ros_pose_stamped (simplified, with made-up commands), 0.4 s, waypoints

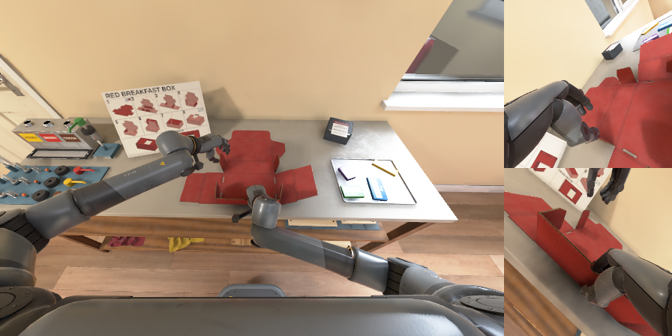R 451 -5 21, 8 2 -100, 99 15 8, 0, tips 17 40 122, 24 55 123, 6 52 124, -13 52 120. L 603 123 141, 21 -16 -96, -74 62 -26, 35, tips 17 -21 123, 26 -73 125, 6 -73 125, -15 -73 121. Base. Head 0 52. Camera 127 -1 668, 61 0 -79, 0 -100 0
right_pose: {position: {x: 0.4514, y: -0.0046, z: 0.0214}, orientation: {x: 0.650, y: 0.759, z: 0.031, w: 0.024}}
right_gripper: {position: 0.0000}
right_thumb: {thumb_x: 0.0168, thumb_y: 0.0402, thumb_z: 0.1217}
right_index: {index_x: 0.0243, index_y: 0.0553, index_z: 0.1228}
right_middle: {middle_x: 0.0056, middle_y: 0.0523, middle_z: 0.1236}
right_ring: {ring_x: -0.0130, ring_y: 0.0518, ring_z: 0.1205}
left_pose: {position: {x: 0.6026, y: 0.1228, z: 0.1411}, orientation: {x: -0.418, y: 0.899, z: -0.118, w: 0.061}}
left_gripper: {position: 0.0354}
left_thumb: {thumb_x: 0.0165, thumb_y: -0.0208, thumb_z: 0.1234}
left_index: {index_x: 0.0259, index_y: -0.0726, index_z: 0.1250}
left_middle: {middle_x: 0.0056, middle_y: -0.0728, middle_z: 0.1246}
left_ring: {ring_x: -0.0149, ring_y: -0.0732, ring_z: 0.1209}
base: {forward: 0.0000, left: 0.0000, turn_left: 0.000}
head: {pan: -0.002, tilt: 0.907}

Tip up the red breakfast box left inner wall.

right_pose: {position: {x: 0.4542, y: -0.0036, z: 0.0571}, orientation: {x: 0.651, y: 0.759, z: 0.011, w: 0.002}}
right_thumb: {thumb_x: 0.0213, thumb_y: 0.0669, thumb_z: 0.1089}
right_index: {index_x: 0.0226, index_y: 0.0365, index_z: 0.1132}
right_middle: {middle_x: 0.0056, middle_y: 0.0391, middle_z: 0.1161}
right_ring: {ring_x: -0.0131, ring_y: 0.0517, ring_z: 0.1204}
left_pose: {position: {x: 0.5348, y: 0.1931, z: 0.1299}, orientation: {x: -0.451, y: 0.874, z: -0.157, w: 0.086}}
left_gripper: {position: 0.0436}
left_thumb: {thumb_x: 0.0165, thumb_y: -0.0172, thumb_z: 0.1234}
left_index: {index_x: 0.0260, index_y: -0.0765, index_z: 0.1250}
left_middle: {middle_x: 0.0056, middle_y: -0.0771, middle_z: 0.1246}
left_ring: {ring_x: -0.0150, ring_y: -0.0772, ring_z: 0.1209}
